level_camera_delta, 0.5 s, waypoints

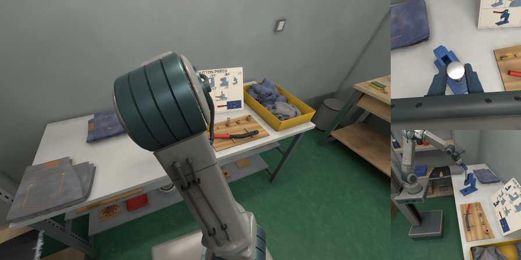R -100 431 629, -16 79 59, 97 1 25, 29. Base. Head -18 43. Camera 746, 0 69 73, 100 0 0

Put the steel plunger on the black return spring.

R499563499501499500487 B500500500
